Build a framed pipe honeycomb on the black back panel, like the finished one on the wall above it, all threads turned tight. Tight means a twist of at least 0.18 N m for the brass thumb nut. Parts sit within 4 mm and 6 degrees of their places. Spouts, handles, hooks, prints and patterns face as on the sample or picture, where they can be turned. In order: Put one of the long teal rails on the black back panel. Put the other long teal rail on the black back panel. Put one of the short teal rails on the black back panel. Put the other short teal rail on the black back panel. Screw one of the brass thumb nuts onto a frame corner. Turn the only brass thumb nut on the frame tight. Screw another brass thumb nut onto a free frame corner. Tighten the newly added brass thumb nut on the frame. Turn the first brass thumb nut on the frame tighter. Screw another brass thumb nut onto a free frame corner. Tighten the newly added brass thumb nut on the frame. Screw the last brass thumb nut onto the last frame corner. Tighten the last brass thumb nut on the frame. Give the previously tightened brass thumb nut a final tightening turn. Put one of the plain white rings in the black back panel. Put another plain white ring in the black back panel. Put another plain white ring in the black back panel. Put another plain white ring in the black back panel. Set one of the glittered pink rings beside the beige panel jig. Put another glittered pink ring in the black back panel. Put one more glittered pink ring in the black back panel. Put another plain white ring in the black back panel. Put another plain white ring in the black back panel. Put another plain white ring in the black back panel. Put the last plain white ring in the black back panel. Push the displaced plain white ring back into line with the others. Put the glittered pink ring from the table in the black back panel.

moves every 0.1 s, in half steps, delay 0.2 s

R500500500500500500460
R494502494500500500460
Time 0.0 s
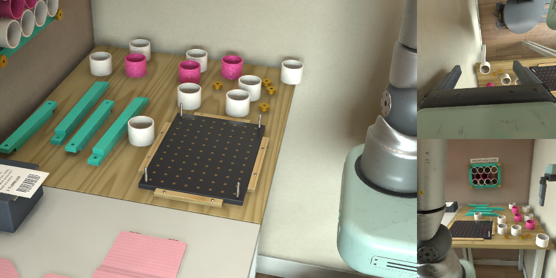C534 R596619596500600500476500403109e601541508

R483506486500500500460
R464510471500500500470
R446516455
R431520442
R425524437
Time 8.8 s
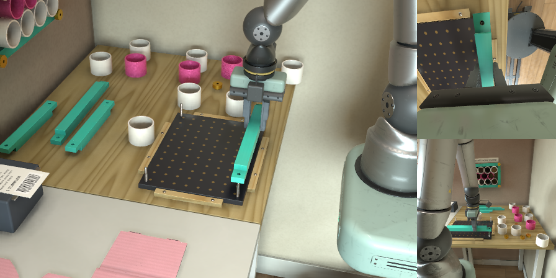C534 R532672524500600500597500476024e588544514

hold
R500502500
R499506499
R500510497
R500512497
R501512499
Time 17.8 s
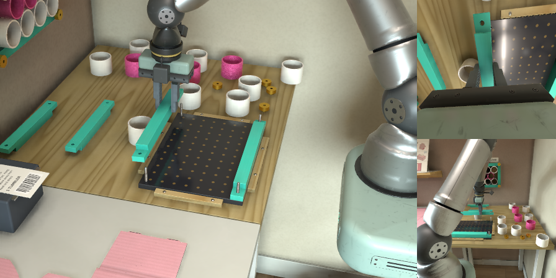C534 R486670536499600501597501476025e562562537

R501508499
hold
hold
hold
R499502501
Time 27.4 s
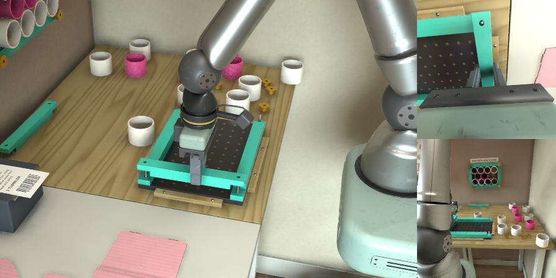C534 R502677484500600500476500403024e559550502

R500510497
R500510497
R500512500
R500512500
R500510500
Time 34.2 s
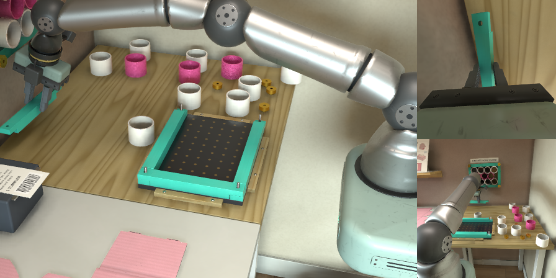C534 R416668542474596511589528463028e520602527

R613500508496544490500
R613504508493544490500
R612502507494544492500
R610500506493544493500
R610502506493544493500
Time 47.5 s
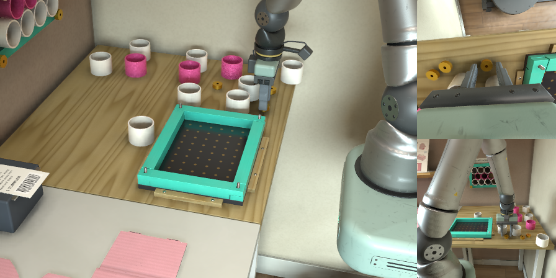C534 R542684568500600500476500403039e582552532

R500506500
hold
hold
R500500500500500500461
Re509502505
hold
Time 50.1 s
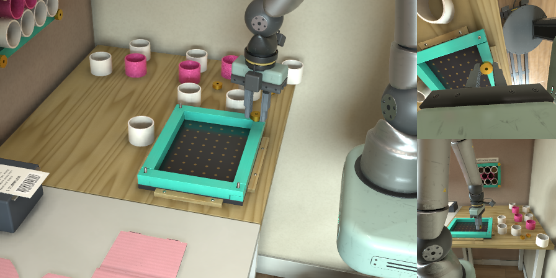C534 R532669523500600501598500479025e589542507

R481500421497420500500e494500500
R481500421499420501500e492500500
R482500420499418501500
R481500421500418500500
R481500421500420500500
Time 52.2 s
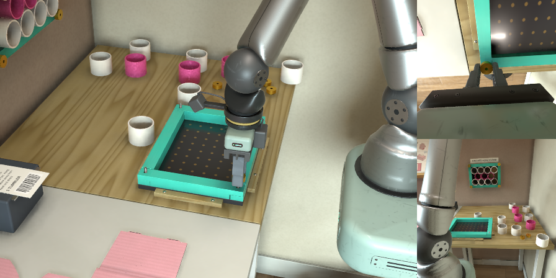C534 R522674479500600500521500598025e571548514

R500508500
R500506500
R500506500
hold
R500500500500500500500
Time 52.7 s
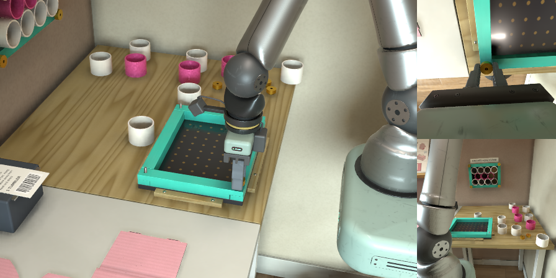C534 R522676479500600500521500598025e570548514

hold
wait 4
R500500500500500500504
hold
R501500501500502500500
R501500501500536500500
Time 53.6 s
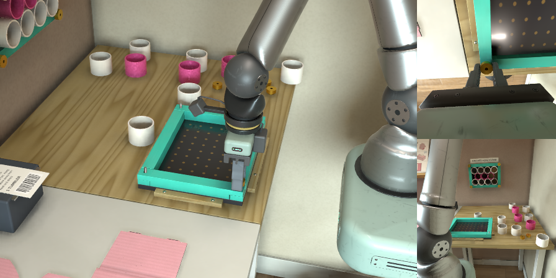C534 R522676479500600500521500598025e570548514

R501500501500582500500
R500500500500608500500
R500500500500614500500
R500500500500616500500
R500500500500616500500
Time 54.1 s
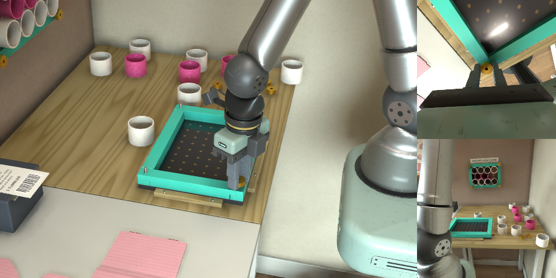C534 R522676479500600500581500559025e571546506

R500500500500614500500
R501500501500614500500
R501500501500616500500
R501500501500616500500
R500500500500616500500
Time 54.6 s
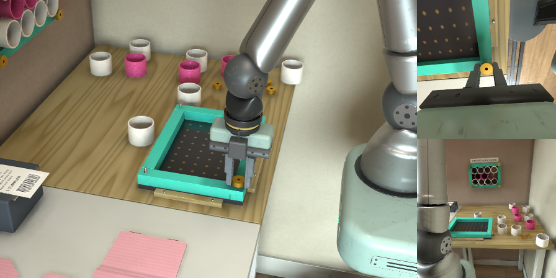C534 R522676479500600500589500455025e573545498

R500500500500616500500
R500500500500614500500
R500500500500614500500
R500500500500616500500
R500500500500616500500
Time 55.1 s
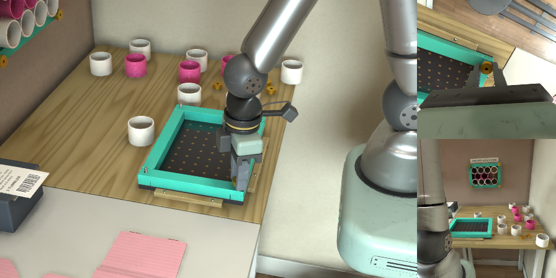C534 R522676479500600500501500400025e573544493

R500500500500592500500
R500500500500560500500
R500500500500542500500
R500500500500538500500
R501500499500538500500
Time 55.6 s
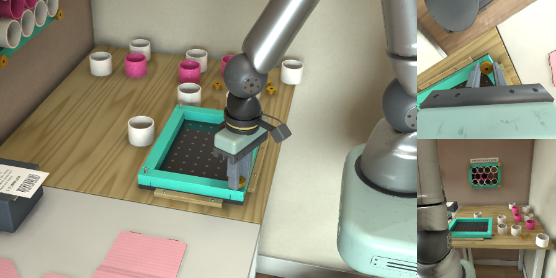C534 R522676479500600500432500427025e574544491

R501500499500540500500
R500500500500562500500
R500502500500592500500
R500502500501610499500
R499502499501614499500
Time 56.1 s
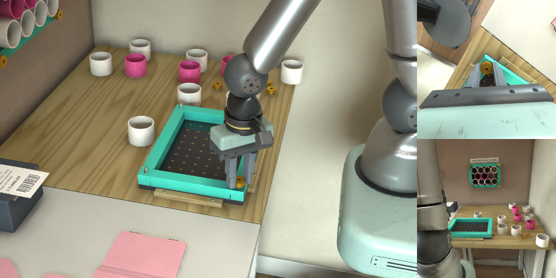C534 R522676479500600500403500474025e574544489

R499502499501616499500
R500502500501616499500
R500502500501616499500
R500502500501614499500
R500502500501590499500
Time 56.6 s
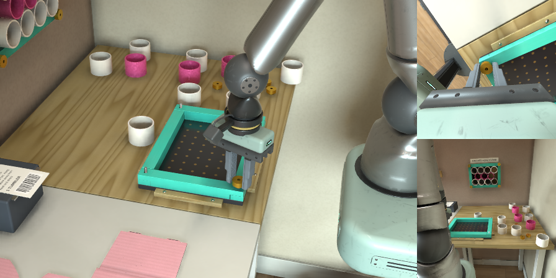C534 R522676479500600500433500574025e574544485

R500502500501556499500
R500502500501536499500
R500502500501532499500
R500502500501532499500
R500502500501532499500e501506446
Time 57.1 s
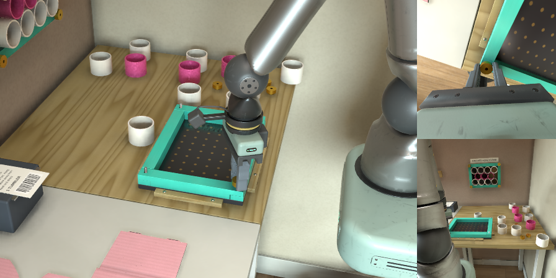C534 R522676479500600500486500599025e575544483

R500502500501532499500e501508443
R500502500501524499500e502508455
hold
hold
hold
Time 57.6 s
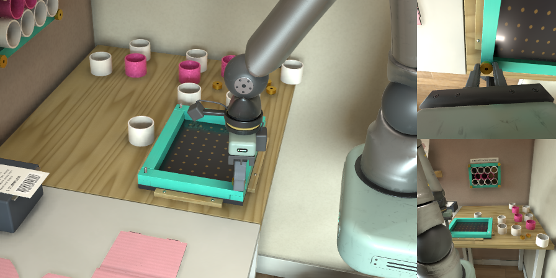C534 R522676479500600500507500600025e576545472

R500502500500500500510
hold
hold
hold
R500500500500472500500e498502493
R500500500500426500500
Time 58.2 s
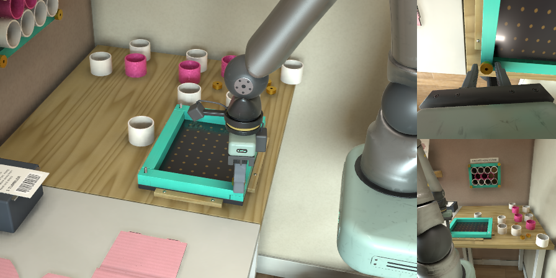C534 R522676479500600500507500600035e576545472

R500500500501398499500
R500500503500390500500
R500500500499388499500
R500498500499386499500
R500500500500384500500
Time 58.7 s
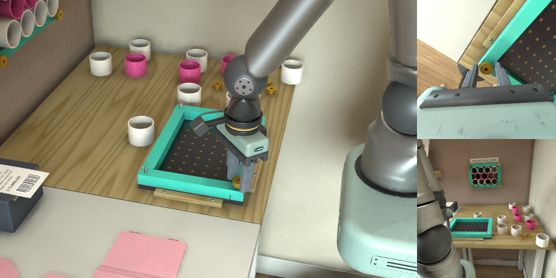C534 R522676479500600500427500568035e575544475

R500500500500384500500
R500500500500386500500
R500500500500386500500
R500500500500384500500
R500500500499384499500
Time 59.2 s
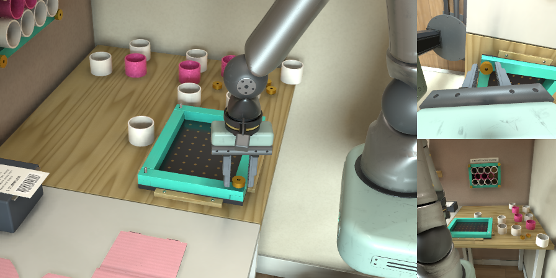C534 R522676479500600500406500466035e575544480

R500500500499386499500
R500500500500384500500
R500500500500384500500
R500500500500384500500
R500500500500384500500
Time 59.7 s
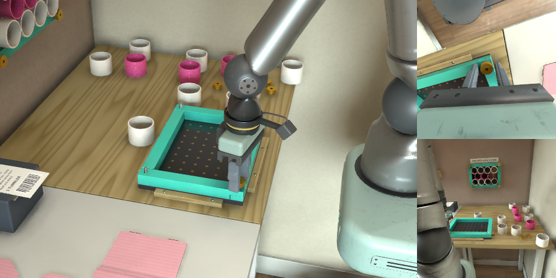C534 R522676479500600500477500403035e574544484

R500500500500386500500
R500500500500386500500
R500500500500384500500
R500500500500384500500
R500500500500386500500
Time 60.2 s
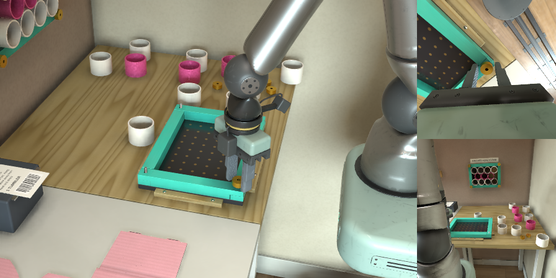C534 R522676479500600500582500443035e574544488

R500500500500384500500
R500500500500384500500
R500500500500384500500
R500500500499386499500
R500500500500386500500
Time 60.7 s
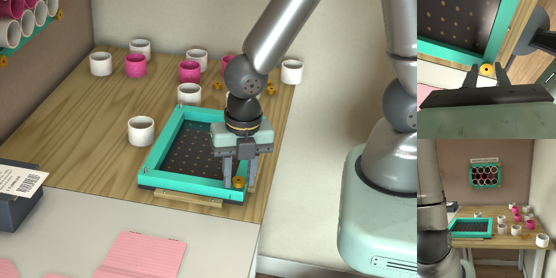C534 R522676479500600500593500537035e573544491

R500500500500384500500e500500506
R501500499500406500500
R500500500500452500500
hold
hold
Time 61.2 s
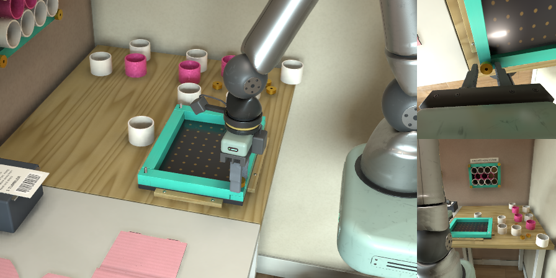C534 R522676479500600500523500597035e573544493

hold
R500500500500500500484
hold
hold
hold
R500500500500522500500
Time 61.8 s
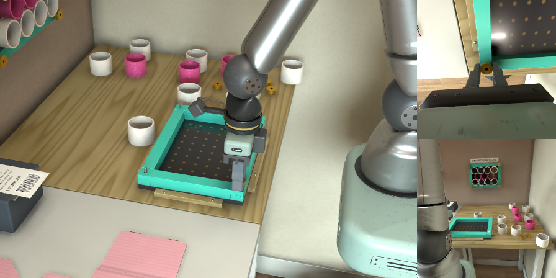C534 R522676479500600500521500598025e573544493

R500500500500568500500
R500500500500602500500
R500500500500614500500
R500502500500616500500
R500502500500616500500
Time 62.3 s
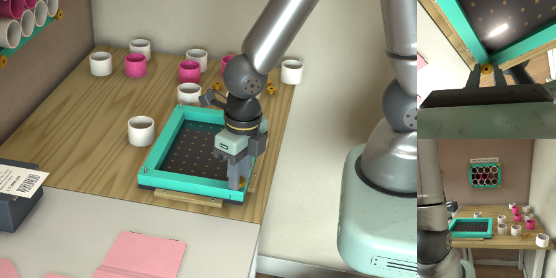C534 R522676479500600500583500555025e573544491

R500502500500616500500
R500502500500616500500
R500502500500616500500
R500502500500616500500
R500502500500614500500
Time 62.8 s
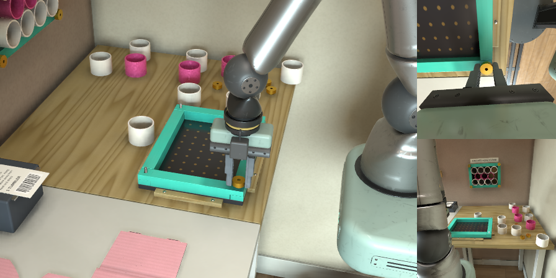C534 R522676479500600499587500451025e574544488

R500502500500616500500
R500502500500616500500
R500502500501616499500
R500502500501616499500
R500502500501616499500
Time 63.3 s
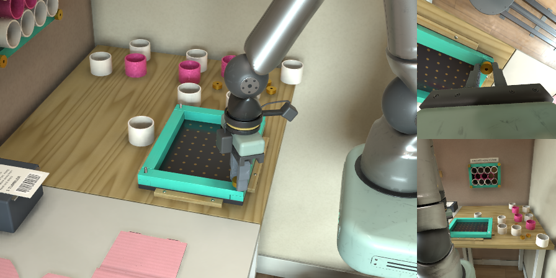C534 R522676479500600500496500400025e574544485

R500502500501614499500
R500502500501616499500
R500502500501616499500
R500502500501616499500
R500502500501614499500
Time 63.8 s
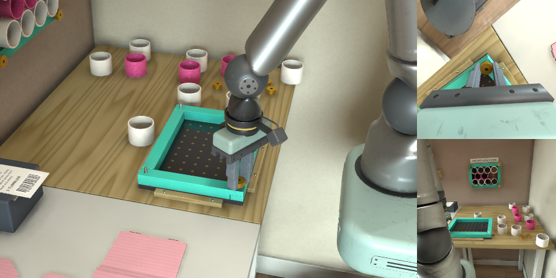C534 R522676479499600500415499448025e575544482

R500502500500616500500
R500502500500616500500e501504476
R500502500500616500500
R500502500500616500500
R500502500500616500500
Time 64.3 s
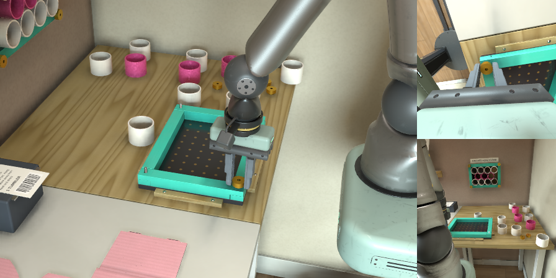C534 R522676479500600500421499561025e575544476

R500502500500616500500
R500502500500614500500
R500502500500594500500e499506472
R500502500500548500500
hold
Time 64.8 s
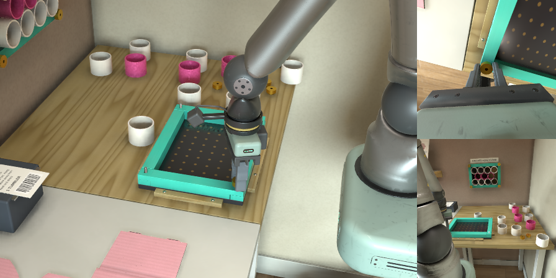C534 R522676479500600500505500600025e576545470

hold
R500502500500500500510
hold
hold
hold
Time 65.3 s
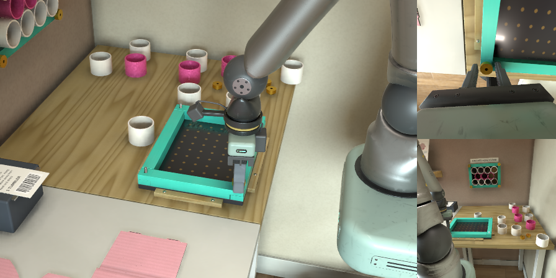C534 R522676479500600500507500600035e576546469

R500500500500494500500
R500500500500456500500e500500497
R500500500499412499500
R500500500499392499500
R499498501500388500500
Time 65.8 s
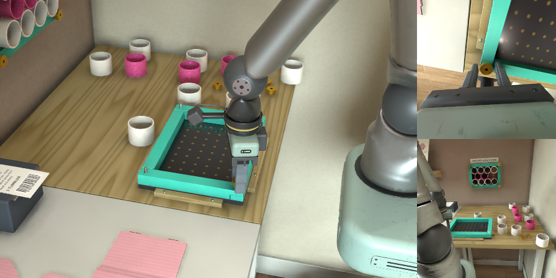C534 R522677479500600500473500596035e575546470

R500500500500386500500
R501500499500386500500
R500500500500386500500
R500500500499386499500
R500500500499384499500
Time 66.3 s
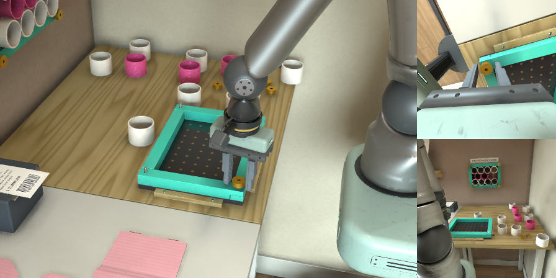C534 R522676479500600501401500511035e575544476

R500500500500384500500
R500500500500386500500
R500500500499386499500
R500500500499384499500
R500500500500384500500
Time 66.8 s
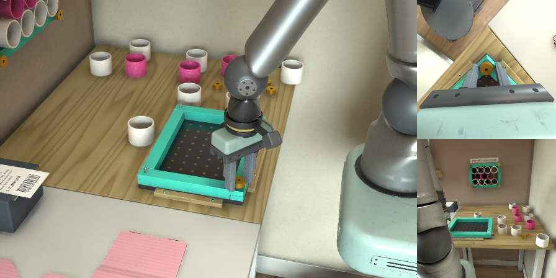C534 R522676479500600500444500417035e574544481

R500500500500384500500
R500500500500384500500
R500500500500386500500
R500500500499386499500
R500500500499384499500
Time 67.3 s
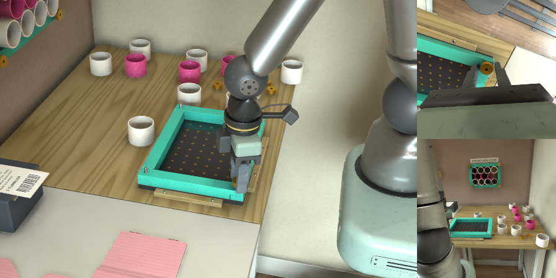C534 R522676479500600500539500408035e574544485

R500500500500384500500
R500500500500384500500
R500500500500384500500
R500500500500386500500
R500500500500386500500
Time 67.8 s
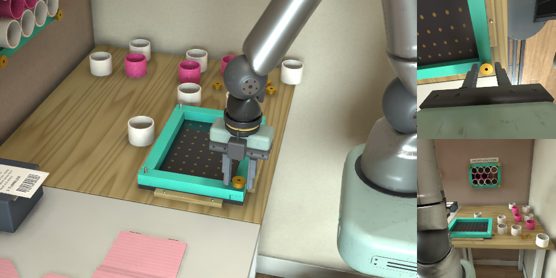C534 R522676479500600500600500492035e573544489

R500502500499384499500
R500500500499384499500e499500507
R500500500499384501500
R500500500499388501500
R501500501500424500500
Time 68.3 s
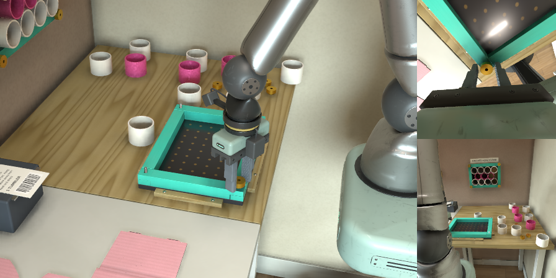C534 R522676479500600500552500585035e573544492

R500500500500470500500
hold
hold
R500500500500500500484
hold
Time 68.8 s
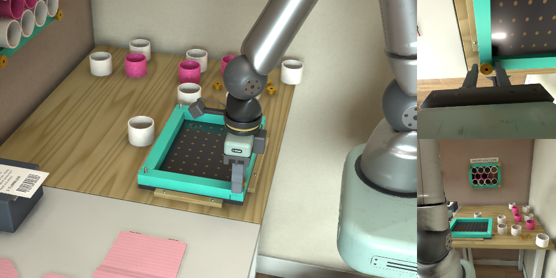C534 R522676479500600500521500598035e572544493

hold
hold
R500500500500520500500
R500500500500564500500
R500500500500600500500
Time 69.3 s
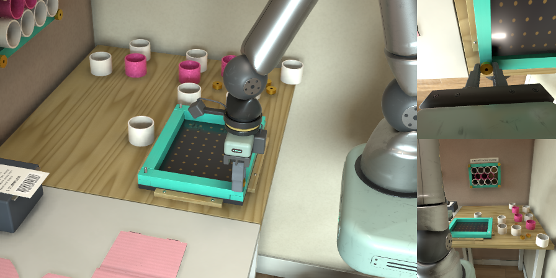C534 R522676479500600500526500597025e572544493

R500500500500614500500
R500500500500616500500
R500500500500614500500
R500500500500616500500
R500500500501616499500
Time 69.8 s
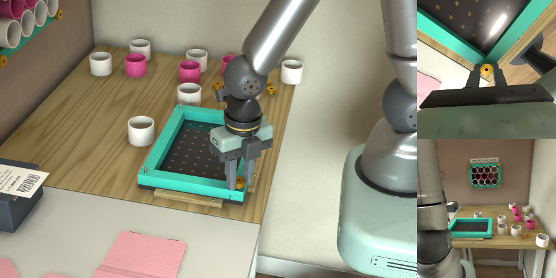C534 R522676479500600499599500517025e573544489

R500500500501614499500
R500500500501616499500
R500500500501616499500
R500500500501616499500
R500500500501616499500
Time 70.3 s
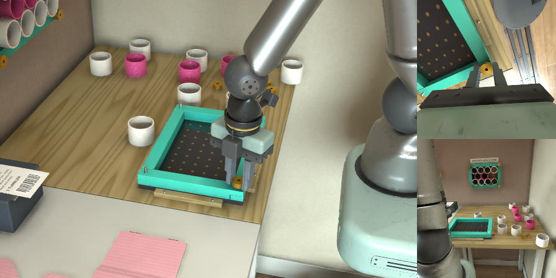C534 R522677479499600500560500420025e574544486

R500500500500616500500
R500500500500616500500
R500500500500614500500
R500500500500616500500
R500500500500616500500
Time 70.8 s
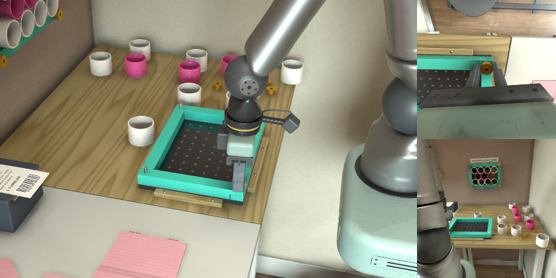C534 R522677479499600500457500410025e574544483

R500500500500616500500
R500500500500616500500e502502477
R500500500500616500500
R500500500500614500500
R500500500500616500500
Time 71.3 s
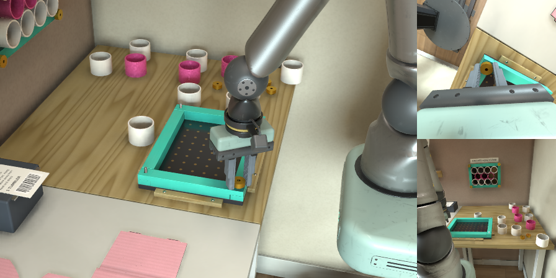C534 R522677479500600500400500498025e575544478

R500500500500616500500
R500500500500616500500
R500500500500616500500
R500500500500616500500
R500500500500614500500
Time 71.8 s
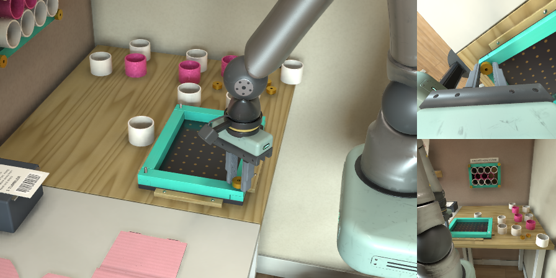C534 R522677479500600500443500582025e575545473

R500500500500596500500e503508459
R500500500500552500500
R500500500500516500500
hold
hold
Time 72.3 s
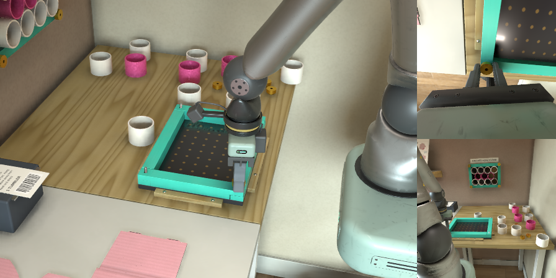C534 R522677479500600500507500600025e575546466

R500500500500498500510
hold
hold
hold
R500500500500482500500
R500500500500438500500
